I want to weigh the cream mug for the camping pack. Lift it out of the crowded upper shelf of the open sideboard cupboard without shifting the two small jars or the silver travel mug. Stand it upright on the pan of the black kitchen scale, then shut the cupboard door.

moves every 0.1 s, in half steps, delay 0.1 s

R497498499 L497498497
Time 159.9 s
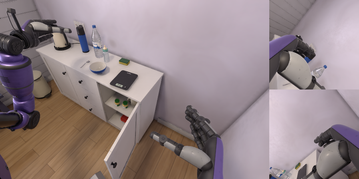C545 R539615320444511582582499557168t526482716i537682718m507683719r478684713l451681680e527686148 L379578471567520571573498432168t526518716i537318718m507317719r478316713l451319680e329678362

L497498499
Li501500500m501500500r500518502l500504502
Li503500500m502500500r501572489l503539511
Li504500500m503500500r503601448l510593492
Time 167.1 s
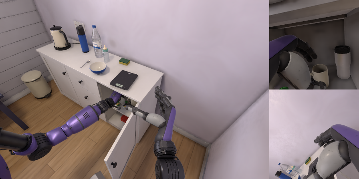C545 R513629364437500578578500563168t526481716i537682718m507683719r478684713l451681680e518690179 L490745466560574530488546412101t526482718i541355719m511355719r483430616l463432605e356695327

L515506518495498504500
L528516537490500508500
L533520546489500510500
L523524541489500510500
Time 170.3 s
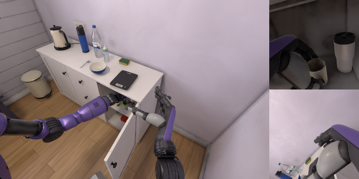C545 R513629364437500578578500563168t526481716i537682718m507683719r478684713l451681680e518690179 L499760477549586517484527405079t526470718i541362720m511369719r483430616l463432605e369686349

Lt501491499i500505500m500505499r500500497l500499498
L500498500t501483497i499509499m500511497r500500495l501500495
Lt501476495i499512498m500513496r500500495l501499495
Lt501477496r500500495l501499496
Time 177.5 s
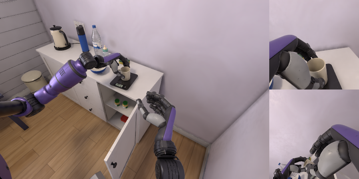C545 R513629364437500578578500563044t526547717i536616719m507617719r478618713l451622691e518691179 L479664469551586511474528408073t527468718i541366719m511371719r482425598l461427589e333666379

hold
L499502498t501481497i500508499m499510498
Lt500494499i500503499m500503499
Lt500501500i500499500m500499500l500500501
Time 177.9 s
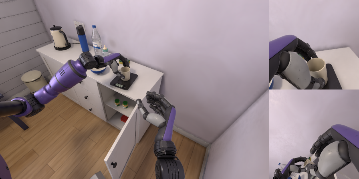C545 R513629364437500578578500563044t526547717i536616719m507617719r478618713l451622691e518691179 L479664469550586511474527407074t528468718i542366719m511370719r482425598l461427589e333666379

Lt500502500i500498500m500498500l500500501
Lt499503500i500497500m500497500l501500500
Lt499504500i500496500m500496500l501500500
Lt499512500i500489500m500488500r500504505l501503506
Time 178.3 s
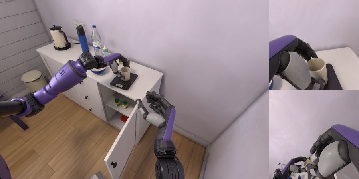C545 R513629364437500578578500563044t526547717i536616719m507617719r478618713l451622691e518691179 L479664469550586511474527407080t528471718i542362719m511367719r482425598l461427589e333666379

Lt499513500i500489500m500486500r500504511l501501506
Lt499509500i500494500r500504511l502505507
Lr500501504l502504506
Li500501500r500500504l501502505
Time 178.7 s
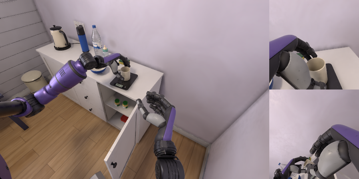C545 R513629364437500578578500563044t526547717i536616719m507617719r478618713l451622691e518691179 L479664469550586511474528408105t526484718i542352719m511353719r483430609l462431597e333666378

Lr500500504l501500503
Ll501500503
Lr500500504l501500503
hold
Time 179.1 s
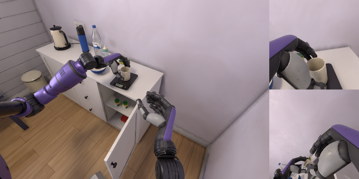C545 R513629364437500578578500563044t526547717i537616719m507617719r478618713l451622691e518691179 L479664469550586511474528408106t526484718i542352719m511352719r483430614l463432603e333666378

Ll500499502
R497502497499500498500
R495522493497500492500
R492546490495502487500 L497494499
R491572486492502482500 L497480499502500499500
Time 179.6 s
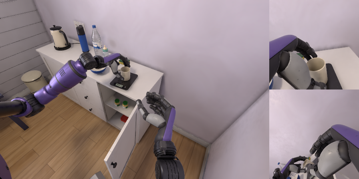C545 R513632363437502578578499563044t526547717i537617719m507617719r478618713l451622691e519690178 L479664469550586511474528407106t526484718i542352719m511352719r483430615l463432604e333666378

R488586483490502478500 L497462497e516488516
R488594479490502476500 L496444495503500497500e517484519
R486598479487502475500 L496436495505500496500e520484521
R487600481487502475500 L492434494506500498500
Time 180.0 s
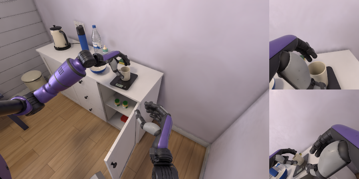C545 R511650360441517579579490561044t526547717i537617719m507617719r478618713l451622691e517691170 L479657469552585513474529408106t526484718i542353719m511352719r483430615l463432604e333664380

R484600484488502477500 L488434489506500498500
R482600490492502482500 L472444474505502496500
R480600496494500489500 L454456459505502496500
R476604504496500495500 L435468448505500496500
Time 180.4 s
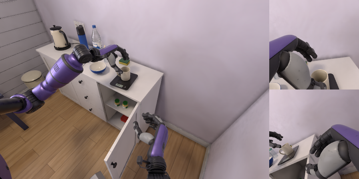C545 R509676357447534578577481561044t526547717i536617719m507617719r478618713l451622691e511694161 L474643465554583517475535410105t526484718i542353719m511352719r483430616l463432604e328662381

R477602508 L426478439503500497500
R477598506 L425486437501502497500
R479588505 L432486443502502499500e443498475
R485572505 L446490455
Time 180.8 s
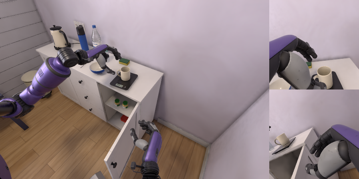C545 R504698359447535577576480561044t526547717i536617719m507617719r478618713l451622691e506695160 L459637453557579521478540411106t526484718i542353719m511352719r483430616l463432604e312665372

R489552504 L461494467499502503500
R494526502 L479498482
R498506501
hold
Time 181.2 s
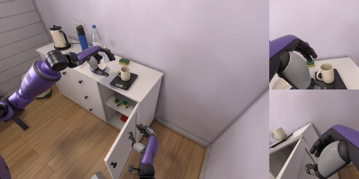C545 R502708360447534578577480561044t526547717i536617719m507617719r478618713l451622691e504695161 L453636448557579522478541412105t526484718i542353719m511352719r483430616l463432604e306665369

hold
hold
R497498499
L497500499
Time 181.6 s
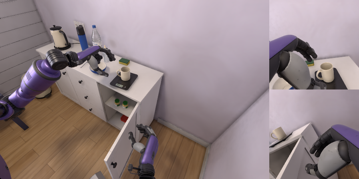C545 R502708360448536577577481561044t526547717i536617719m507617719r478618713l451622691e503696161 L453636447557580521477540411105t526484718i542353719m511352719r483430616l463432604e307664370

L495502498
hold
hold
hold
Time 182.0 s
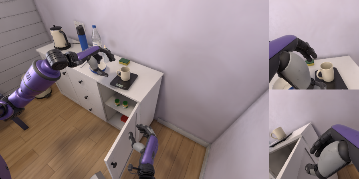C545 R502708360448536577577481561044t526547717i536617719m507617719r478618713l451622691e503696161 L452637447557580521476540411105t526484718i542353719m511352719r483430616l463432604e306664369

R485498505
R472498510
R461498509499498498500
R459498504500498494500
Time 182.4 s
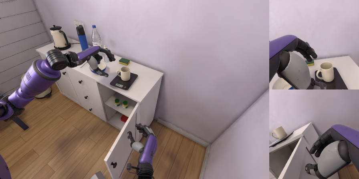C545 R498708361447536577577481561043t526548717i536617719m507617719r478618713l451622691e500696163 L452637447556580521476540411105t526484718i542353719m511352719r483430616l463432604e306664370

R452500502503496490500
R447502499504494488500t500498501 L497498499
R443502501502492489500
R440500504504492488500
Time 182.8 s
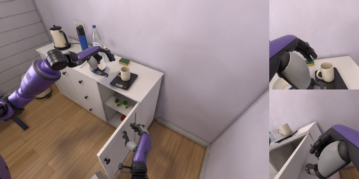C545 R488709362448539576573474563044t526547718i536617719m507617719r478618713l451622691e495697163 L452637447556580521476540411105t526484718i542353719m511352719r483430616l463432604e306664370

R429500510505490483500
R421504515504488480500t501500500
R416504525504486475500e518498547
R411504535505484473500e525496559
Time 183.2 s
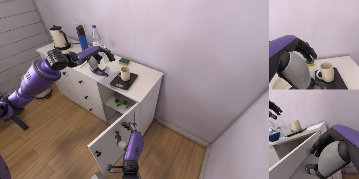C545 R476710364448543574565465567044t526547718i536617719m507617719r478618713l451622691e493698166 L453637447556580521476540411105t526484718i542353719m511352719r483430616l463432604e306664370

R413504549505484473500e523492577
R421504559503484473500e523488590
R430504571503486471500e527484601
R440504578503488471500e527478609
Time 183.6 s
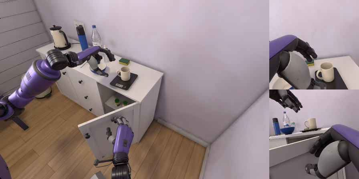C545 R455712376450552569546448572044t526547718i536617719m507617719r478618713l451622691e493697183 L452637447556580521477540411105t526484718i542353719m511352719r483430616l463432604e306664370

R451504585503488471500e529472615
R464504585503488471500
R476504583503490473500m500501501
R489502578504492475500
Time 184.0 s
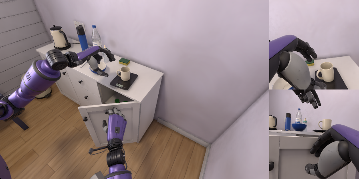C545 R446714394457560567527438574044t527547718i536617719m507617719r478618713l451622691e497691205 L452637447556580521477540411105t526484718i542353719m511352719r483430616l463432604e306664370

R498500566505494477500
R505502557504496480500
R509502550505496483500
R511502545504496486500
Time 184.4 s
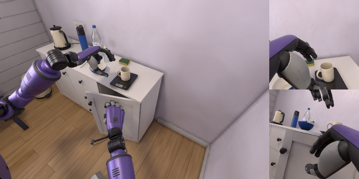C545 R445716407462564567514433573044t527547718i536617719m507617719r478618713l451622691e499686218 L452637447556580521477540411105t526484718i542353719m511352719r483430616l463432604e306664370

R514500540504498486500
R516500533504500486500
R514500527502500489500
R515500524503500490500
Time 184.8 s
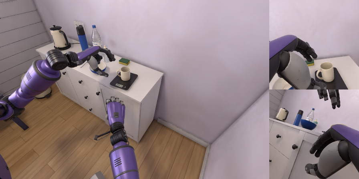C545 R448717417468566568503429571044t527547718i536617719m507617719r478618713l451622691e501679229 L452637447556580521477540411105t526484718i542353719m511352719r483430616l463432604e306664370

R514502521503500490500
R513502519503500490500
R512498517502500493500
R511500513502500493500
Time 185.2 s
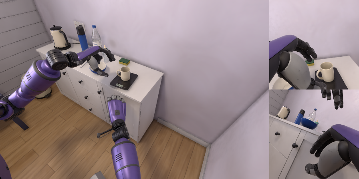C545 R450718422471567569498428569044t527547718i536617719m507617719r478618713l451622691e502677233 L452637447556580521477540411105t526484718i542353719m511352719r483430616l463432604e306664370

R513502512502500493500
R510500511502500495500
R506498506501500497500
hold
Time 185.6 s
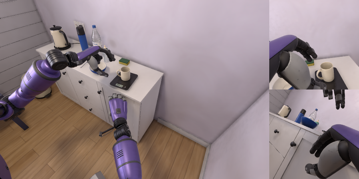C545 R453718425474567570494427568044t527547718i536617719m507617719r478618713l453620691e502674236 L452637447556580521477540411105t526484718i542353719m511352719r483430616l463432604e306664370

hold
R498498501l497503500
R497498497l496503500
R492498482l496504500
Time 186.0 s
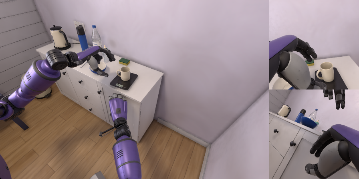C545 R453718425475567570494427568044t527547718i536617719m507617719r478618713l454619691e501675236 L452637447556580521476540411105t526484718i542353719m511352719r483430616l463432604e306664370

R485498463l496503500
R477498447l499500500
R473500442l501499500
R474500450
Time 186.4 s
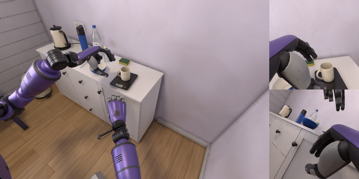C545 R451718419475567570494427568044t527547718i536617719m507617719r478618713l450623691e502679229 L453637447557580521476540411105t526484718i542353719m511352719r483430616l463432604e306664370

R480502460500498500500l501499500
R486500477
R495500491
hold
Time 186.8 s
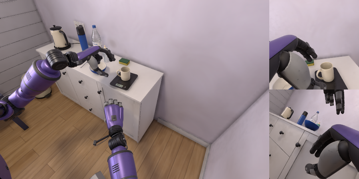C545 R447718410476567570494427568044t527547718i536617719m507617719r478618713l452622691e501684221 L453637447556580521476540411105t526484718i542353719m511352719r483430616l463432604e306664370

hold
hold
hold
hold
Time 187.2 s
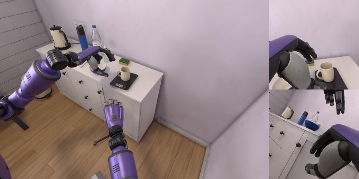C545 R447718410475567570493427568044t527547718i536617719m507617719r478618713l452622691e502683221 L452637447556580521476540411105t526484718i542353719m511352719r483430616l463432604e306664370

hold
hold
hold
hold
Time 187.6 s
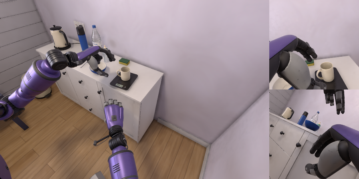C545 R447718410475567569493427568044t527547718i536617719m507617719r478618713l452622691e502683221 L452637447556580521476540411105t526484718i542353719m511352719r483430616l463432604e306664370

hold
hold
hold
hold
